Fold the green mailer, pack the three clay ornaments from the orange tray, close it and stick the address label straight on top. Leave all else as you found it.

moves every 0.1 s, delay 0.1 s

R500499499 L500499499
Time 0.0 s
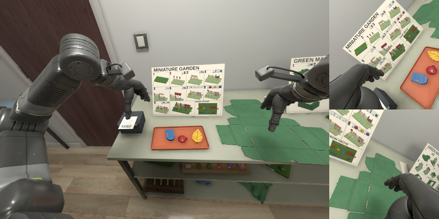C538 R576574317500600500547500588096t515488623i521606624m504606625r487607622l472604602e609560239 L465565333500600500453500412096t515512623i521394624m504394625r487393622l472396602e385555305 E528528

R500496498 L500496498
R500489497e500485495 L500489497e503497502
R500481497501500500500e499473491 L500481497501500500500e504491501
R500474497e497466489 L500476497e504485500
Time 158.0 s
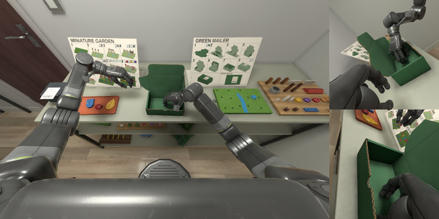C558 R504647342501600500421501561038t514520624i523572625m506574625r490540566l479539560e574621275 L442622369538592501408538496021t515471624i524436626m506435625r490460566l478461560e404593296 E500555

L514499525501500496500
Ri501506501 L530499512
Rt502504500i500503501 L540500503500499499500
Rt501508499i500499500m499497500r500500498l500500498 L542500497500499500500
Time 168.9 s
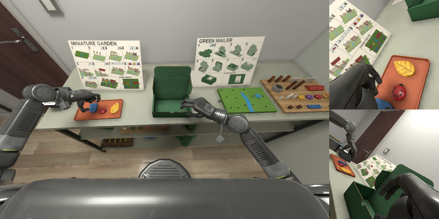C558 R522622320446574539439433543036t514521624i524573626m506572625r490540566l478539560e603618229 L394634337500600500444500417034t515487610i515420611m506456574r490460566l479461559e369598243 E500555

hold
hold
hold
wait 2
L507509503500497500500
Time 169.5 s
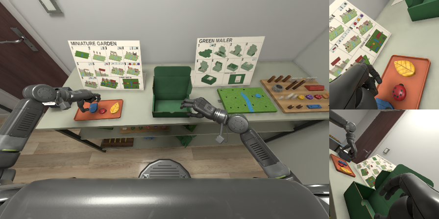C558 R522622320446574539439433543036t514521624i524573626m506572625r490540566l478539560e603618229 L394634337500600500444500417034t515487610i515420611m506456574r490460566l479461560e369598243 E500555

L512519505500495500500
L512522505499496500500
L508521504500497500500
L504518502
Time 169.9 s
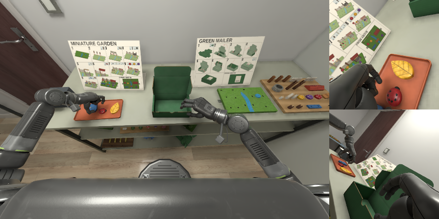C558 R522622320446574539439433543036t514521624i524573626m506572625r490540566l478539560e603618229 L398642338500600500449500414034t515487610i515420611m506456574r490460566l479461560e372603244 E500555

L502517500
L500515500e507508498
L500514500
L501508500
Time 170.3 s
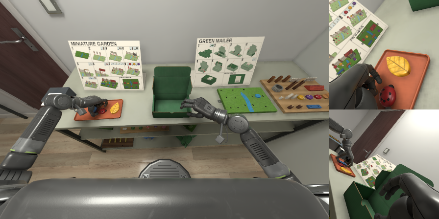C558 R522622321446574539439433543036t514521624i524573626m506572625r490540566l478539560e603618229 L399649339500600500449500414034t515487610i515420611m506456574r490460566l479461560e375606243 E500555

L500503500
hold
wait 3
L501500501t501495496i501504496
L501502501
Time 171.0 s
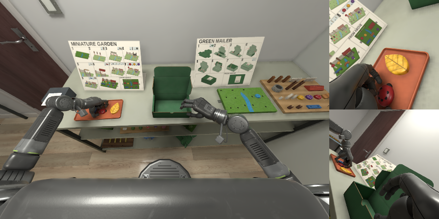C558 R522622321446574539439433543036t514521624i524573626m506572625r490540566l478539560e603618229 L399650339500600500449500414032t516486609i515421610m506456574r490460566l479461560e375607243 E500555

L501503500i501504497
L501502500t500495499i500504499
L501502500i500505500
L500502501i500505500
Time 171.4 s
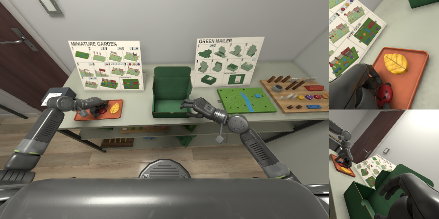C558 R522622321446574539439433543036t514521624i524573626m506572625r490540566l478539560e603618229 L399652339500600500449500414024t516480606i516426607m506456574r490460566l479461560e376607243 E500555

Lt500501500i500501500
Lt500498500i500503499m500500497r500500498l500499498
Lr500500497l501500497
Lt500496499m500500497r500500497l501500497
Lm500500497r500500497l501500498
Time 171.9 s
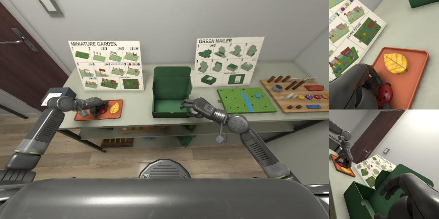C558 R522622321446574539439433543036t514521624i524573626m506572625r490540566l478539560e603618229 L399652339500600500449500414023t516480606i517427607m506456571r490460563l479461557e376607243 E500555

Li500503500m500500497r500500497l500500498
Lt500497500m500500497r500500497l500500498
hold
Lm500500497r500499498l500499498
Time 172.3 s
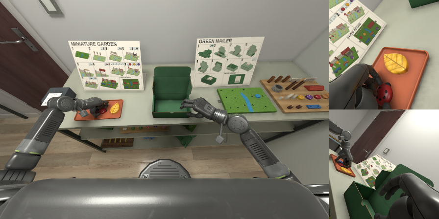C558 R522622321446574539439433543036t514521624i524573626m506572625r490540566l478539560e603618229 L399652339500600500449500414023t516480606i517427607m506456568r491460560l479461555e376607243 E500555

hold
hold
L501497500m500499499r499499499l500499499
L501492500
